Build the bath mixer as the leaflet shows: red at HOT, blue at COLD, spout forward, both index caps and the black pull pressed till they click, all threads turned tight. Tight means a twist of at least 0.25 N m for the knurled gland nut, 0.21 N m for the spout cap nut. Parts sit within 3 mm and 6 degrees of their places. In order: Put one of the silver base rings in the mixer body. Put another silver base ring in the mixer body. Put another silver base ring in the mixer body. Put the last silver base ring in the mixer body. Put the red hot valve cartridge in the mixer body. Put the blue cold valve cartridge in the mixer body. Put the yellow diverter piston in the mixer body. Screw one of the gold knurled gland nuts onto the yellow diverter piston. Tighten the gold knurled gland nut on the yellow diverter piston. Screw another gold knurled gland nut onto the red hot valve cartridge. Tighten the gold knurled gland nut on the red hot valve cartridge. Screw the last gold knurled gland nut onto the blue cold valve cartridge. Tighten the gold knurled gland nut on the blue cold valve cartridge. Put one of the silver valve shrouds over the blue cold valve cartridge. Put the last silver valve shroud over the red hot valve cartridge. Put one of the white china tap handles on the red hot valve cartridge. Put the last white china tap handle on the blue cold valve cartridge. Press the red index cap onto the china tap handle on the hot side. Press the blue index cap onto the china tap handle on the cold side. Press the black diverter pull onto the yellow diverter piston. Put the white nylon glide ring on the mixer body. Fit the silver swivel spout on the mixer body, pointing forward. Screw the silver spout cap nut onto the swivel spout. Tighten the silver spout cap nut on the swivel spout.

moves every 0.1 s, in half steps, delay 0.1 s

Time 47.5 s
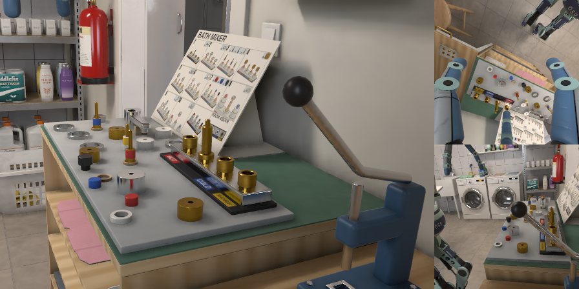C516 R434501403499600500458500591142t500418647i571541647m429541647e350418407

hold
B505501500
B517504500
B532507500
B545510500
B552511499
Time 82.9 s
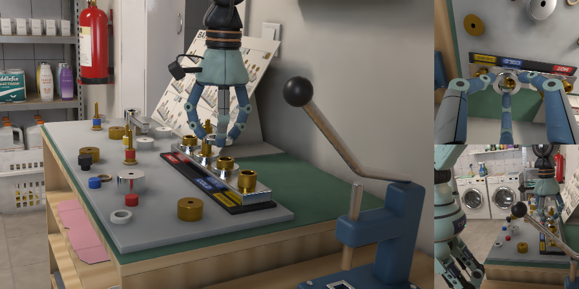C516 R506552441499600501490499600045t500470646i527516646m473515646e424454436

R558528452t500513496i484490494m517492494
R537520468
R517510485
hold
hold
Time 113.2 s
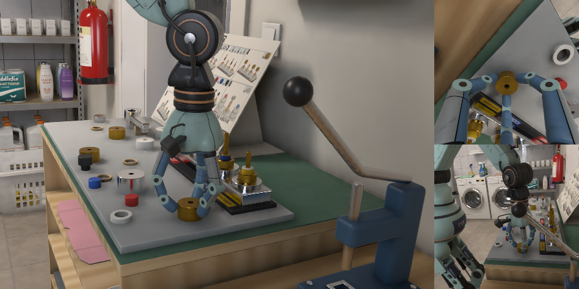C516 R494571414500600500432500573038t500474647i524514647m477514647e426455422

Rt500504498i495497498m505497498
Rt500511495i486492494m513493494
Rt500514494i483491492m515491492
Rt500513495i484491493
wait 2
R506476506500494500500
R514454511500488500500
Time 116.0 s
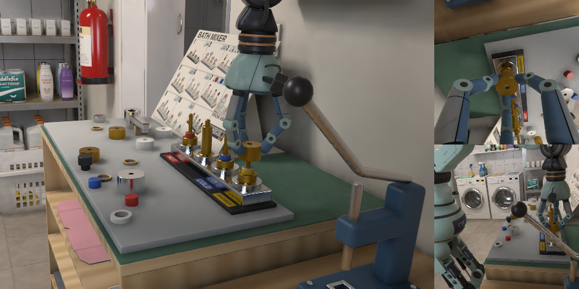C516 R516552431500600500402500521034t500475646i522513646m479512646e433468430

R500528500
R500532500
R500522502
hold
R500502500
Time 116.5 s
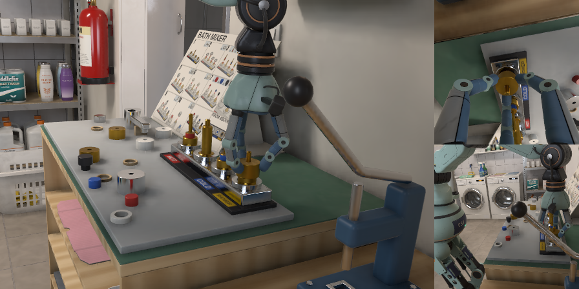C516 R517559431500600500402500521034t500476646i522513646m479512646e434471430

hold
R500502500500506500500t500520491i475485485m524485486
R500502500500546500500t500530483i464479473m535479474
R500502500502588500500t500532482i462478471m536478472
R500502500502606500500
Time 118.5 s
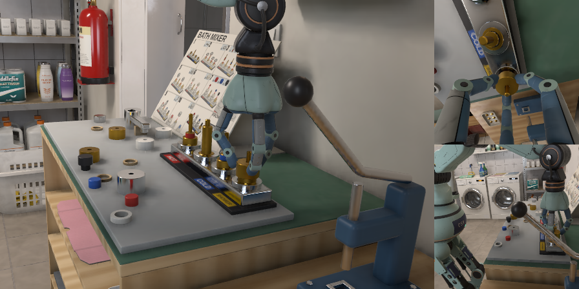C516 R516560431500600500595500468033t500476646i522512646m479512646e434470430

R502502502500612500500m536477472
R502502500500612498500
R500502500500612498500
R500500500500610500500
R502500500502612500500
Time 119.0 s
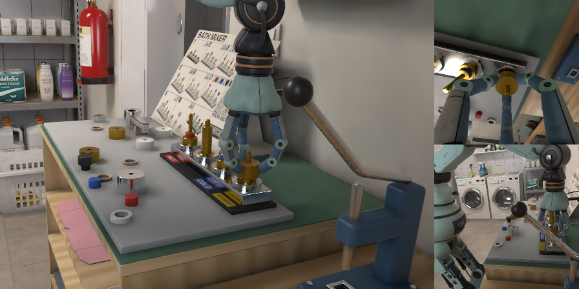C516 R516560431500600500509500400033t500476646i522512646m480512646e434470430

R500502500500612498500
R500500500500610498500
R500500500500612500500
R500502500500612500500
R500502500500602500500t500525488i469483481m528481481
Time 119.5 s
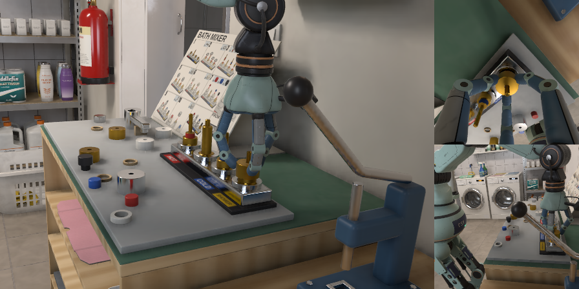C516 R516560431500600500418500443033t500476646i522512646m480512646e434470430

R500502498500564500500t500509497i488494496m511493496
R500502498500524500500t500499500i501500500m499500500
Rt500497500i503501500m498502500
Rt500496500i503502500m497502500
R500502500
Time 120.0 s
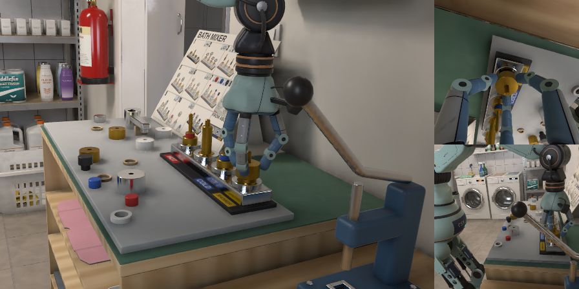C516 R516560431500600500402500480038t500473646i524513646m477513646e434470430

hold
R500498500500492500500i501501500m498501500
R500500500500452500500t500499500i501501500m498501500
R500500500500410500500t500498500i501501500
R500500500500394500500i501501500
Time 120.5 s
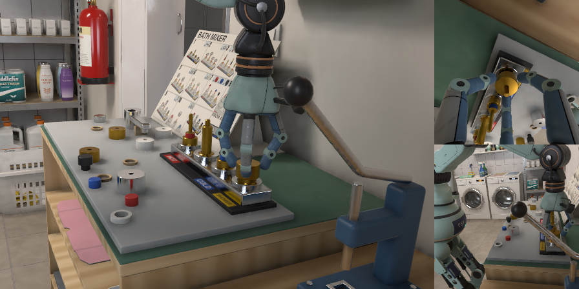C516 R516560431500600500410500456044t500470646i526515646m474515646e434470430

R500500500500390500500
R500500500498388500500m499500500
R500500500498388500500
R500500500500388500500
R500500500500388500500
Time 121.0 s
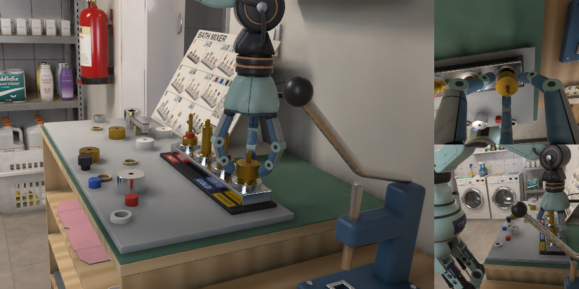C516 R516560431500600500493500400046t500469646i527516646m473515646e434470430

R500500500500390500500
R500500500500386500500
R500500500498388500500
R500500500498388500500
R500500500500390502500
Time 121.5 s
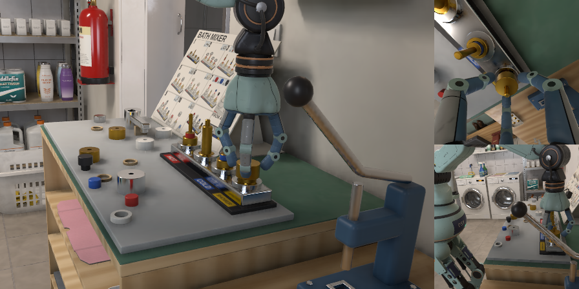C516 R516560431501600500583499445046t500469646i527516646m473515646e434470430

R500500500500390502500
R500500500500388500500
R500500500500390500500
R500500500498390500500
R500500500498388500500
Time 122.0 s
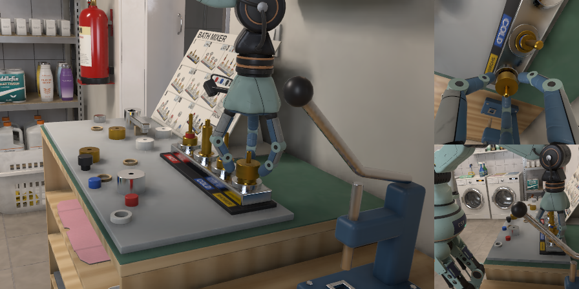C516 R516560431500600500590500544046t500469646i527516646m473515646e434470430

R500500500500388500500
R500500500500388500500
R500500500500390500500
R500500500500388500500
R500500500498388500500
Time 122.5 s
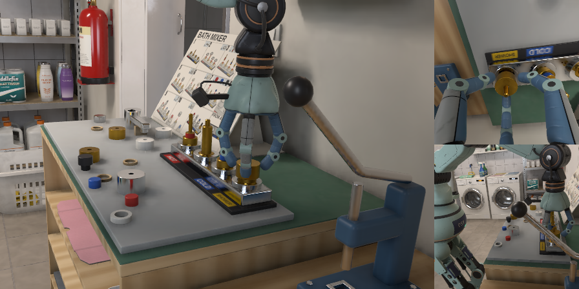C516 R516560431500600500506500600046t500469646i527516646m473515646e434470430

R500500500498388500500
R500500500500388500500
R500500500500388500500t500504500i496498500m504498500
R500500500500390500500
R500500500500396500500t500504500i496498500
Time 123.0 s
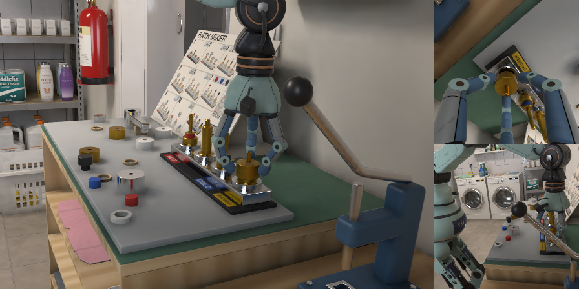C516 R516560431500600500416500555043t500471646i525515646m474514646e434471430

R500500500500436500500t500504500i496498500m504498500
Rt500502500i496497500m504498500
R500500500500496500500t500501500i500499500m501500500
Rt500513495i485490493m516491493
Rt500525488i471482481m530483481
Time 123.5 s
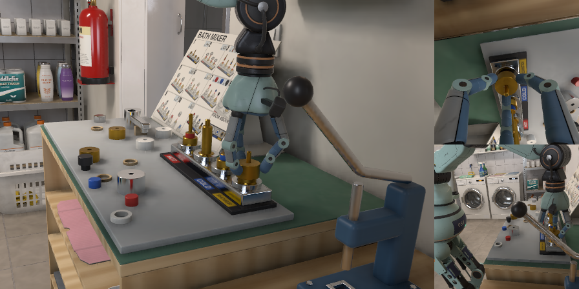C516 R516560431500600500402500518037t500473647i522514647m477513647e434471430

Rt500533481i462477470m538478470
R500500500500508498500m537479471
R500500500500548498500t500531482
R500498500500588500500m536479472
R500498500500608500500
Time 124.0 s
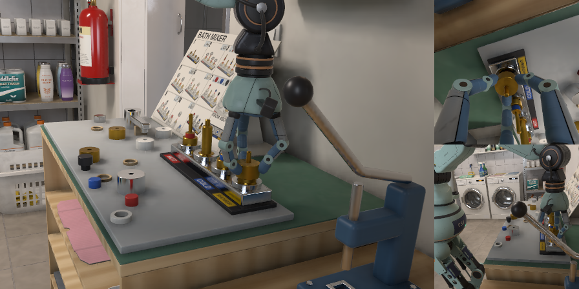C516 R516560431500600500409500542033t500475646i521512646m479512645e434470430

R500498500500610500500
R500498500502612500500
R500498500502612500500
R500498500500612500500
R500498500500612500500
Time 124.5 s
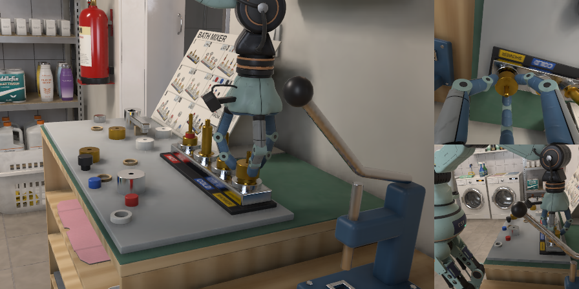C516 R517560431500600500490500599033t500476645i521512646m479513645e434471430

R498498500500612500500
R498498500502612500500
R498498500502612500500
R498498500500610500500
R500498500500614500500
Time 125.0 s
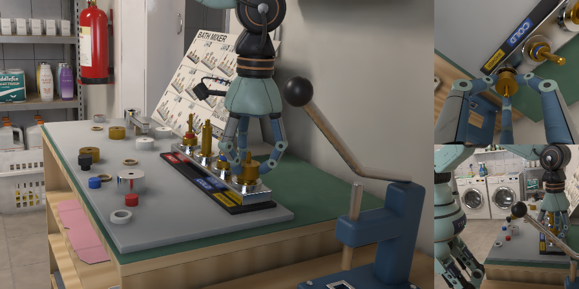C516 R516560431500600500582500558033t500476645i521513646m479513645e434471430

R500498500500612500500
R500498500500612498500
R500498500500612498500
R500498500502612500500
R500498500502614500500
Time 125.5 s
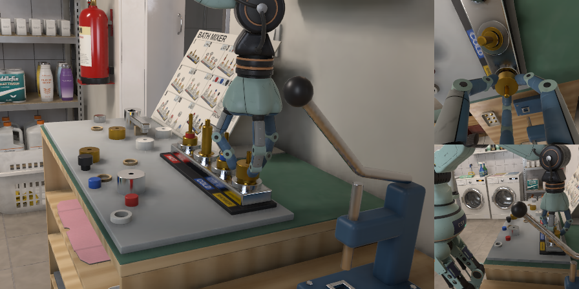C516 R516560431500600500590500457033t500476645i521513646m479513645e434470430

R500498500500610500500t500530483i463479471m535477472
R500498502500610500500
R500498500500612500500
R500498500500612500500
R500498500500612500500
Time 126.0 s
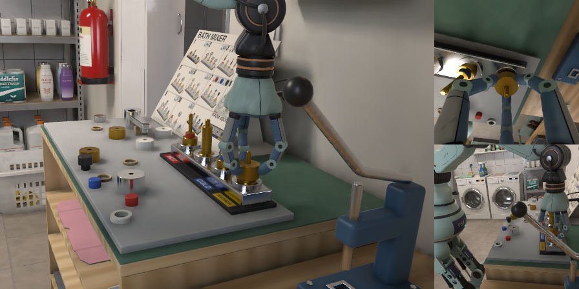C516 R516561431500600500508500400033t500476645i521513646m479512645e434471430

R500498500500612498500
R500498500500612498500
R500498500500610500500
R500498500502614500500
R500498500500606500500t500524488i470483481m529482481
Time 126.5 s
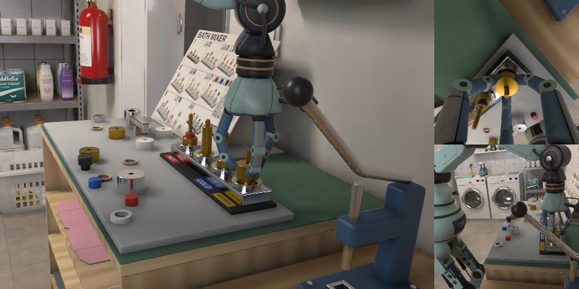C516 R516561431500600500418500443033t500476645i521513646m479512645e434471430

R500498500500566500500t500508497i489493495m511493495
R500498500500524500500t500499500i501500500m499500500
Rt500497500i502501500m497501500
Rt500497500i502502500m497501500
hold
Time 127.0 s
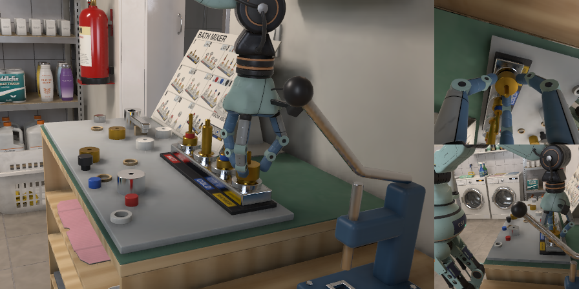C516 R516560431500600500402500480039t500473646i523514646m476514646e434471430

hold
R500500500500454500500i502501500m499501500
R500500500500406500500t500499500i503501500m498501500
R500500500500388500500t500498500
R500500500500390500500t500498501m498501501
R500500500500390500500
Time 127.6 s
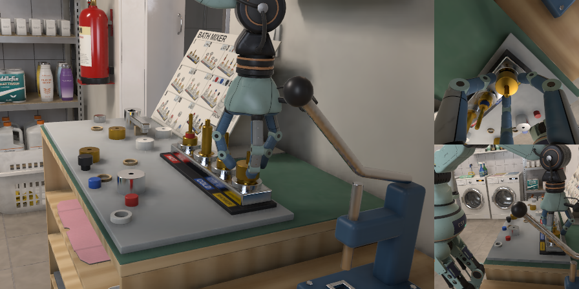C516 R516560431500600500427500431044t500470646i526516646m474515646e434471430

R500500500500390500500
R500500500500388500500
R500500500500390500500
R500500500500390500500
R500500500498388500500
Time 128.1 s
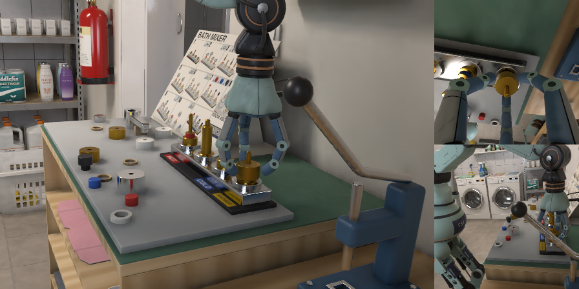C516 R516560431500600500523500403047t500469647i527516646m473515647e434471430

R500500500498390500500
R500500500500388500500
R500500500500388500500
R500500500500390500500
R500500500500390500500
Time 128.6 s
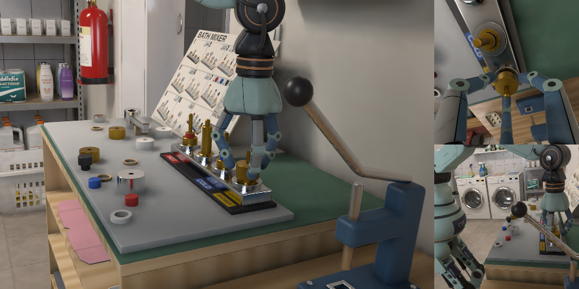C516 R516560431500600500596500472047t500469647i527516646m473515647e434470430

R500500500500390500500
R500500500498390500500
R500500500498388500500
R500500500498388500500
R500500500500388500500
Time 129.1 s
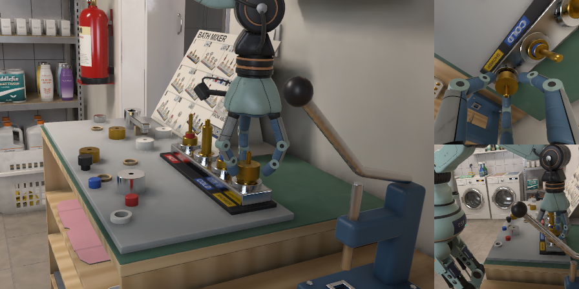C516 R516560431500600500572500569047t500469647i527516646m473515647e434470430

R500500500500390500500
R500500500498390500500
R500500500498390500500
R500500500498388500500
R500500500500388500500
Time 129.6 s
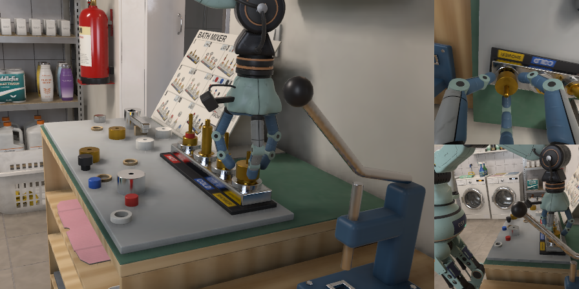C516 R516560431500600500475500597047t500469647i527516646m473515647e434471430

R500500500500388500500t500506500i497498501m505497500
R500500500498390500500
R500500500498396500500t500506500i496497501m505497500
R500500500500436500500t500501500i495497500m505497500
Ri495497499m501500499
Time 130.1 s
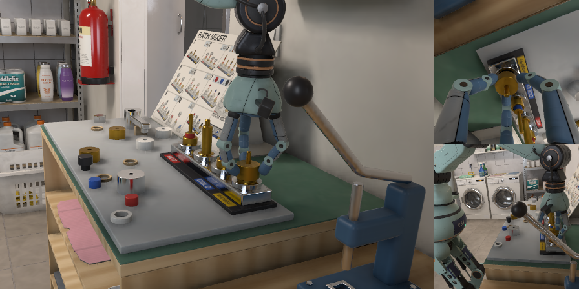C516 R517560431500600500404500529038t500474647i524514647m476513647e434471430

Rt500508497i491494496m510495496
Rt500522490i476486486m525487486
Rt500532482i464479474m538480473
Rt500534480i462477470m540478469
hold
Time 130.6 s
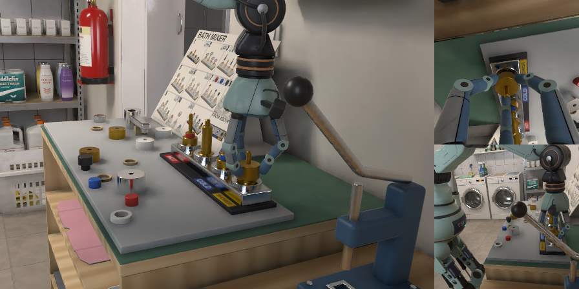C516 R517561431500600500402500520034t500476646i521513646m478512646e434471430

Rm539478470
R498496500
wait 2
R498496500500546500500
R498496500500592500500
R498496500500608500500
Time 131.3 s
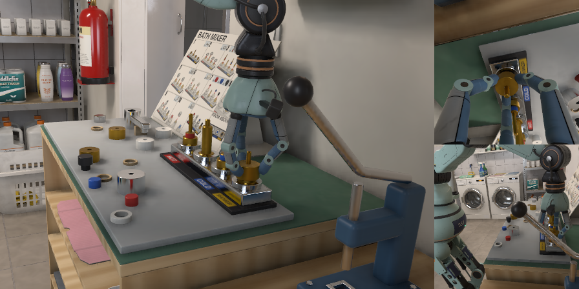C516 R517561431500600500406500533033t500476646i522512646m479512646e434471430

R498496500500610500500
R498496500502612500500
R496496500502612500500
R496496500500612500500
R498496500500612500500
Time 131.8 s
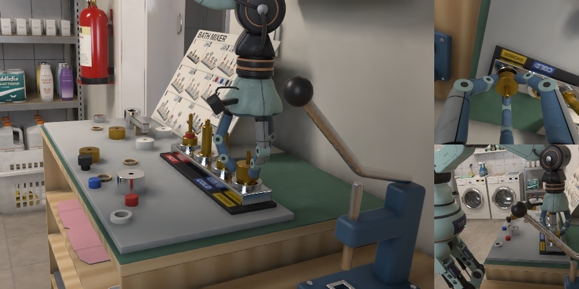C516 R516561431500600500480500598033t500476646i522512646m479512646e434470430

R498496500500612500500i461479470m537477470
R498496500502610500500
R498496500502612500500
R498496500500610500500
R498496502500610500500
